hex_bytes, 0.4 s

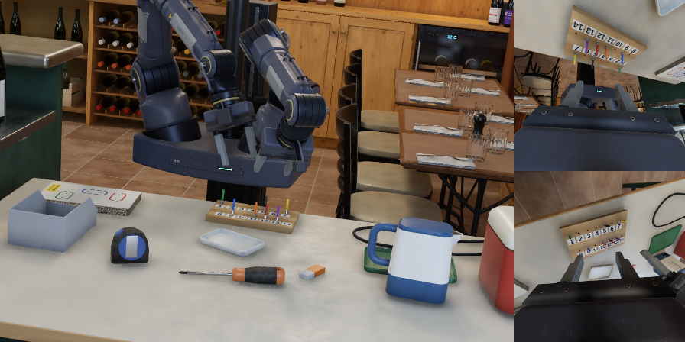R 6 536 1923, 31 90 -32, 90 -38 -21, 61. L 83 535 1851, -22 75 62, -97 -11 -22, 60. Camera 1474, 3 28 96, 100 -9 0

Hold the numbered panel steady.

7FD7FB7D48008008007387E68077EA800800800756
